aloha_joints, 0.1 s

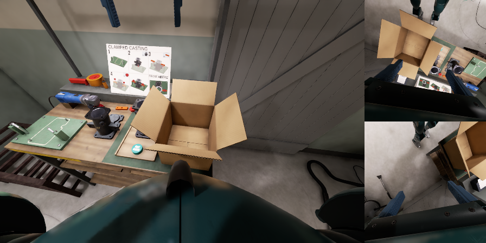R joints 21 114 5 98 -53 107 -137, 306 -446 482, 5 15 -99, 49 85 16, 110. L joints 149 14 -119 75 -33 98 -130, 411 66 547, 0 0 -100, 0 100 0, 110. Torso joints 503. Base. Head -1 48. Camera 108 -1 589, 67 -1 -75, -1 -100 0
[2.606, 0.239, -2.082, 1.315, -0.582, 1.712, -2.265, 1.00, 0.369, 1.997, 0.086, 1.716, -0.923, 1.867, -2.390, 1.00, 0.503, 0.000, 0.000, 0.000, -0.010, 0.841]

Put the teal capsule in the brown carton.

[2.606, 0.239, -2.082, 1.317, -0.583, 1.711, -2.265, 1.00, 0.531, 1.876, -0.095, 1.763, -0.988, 1.871, -2.299, 1.00, 0.504, 0.000, 0.000, 0.000, -0.011, 0.841]
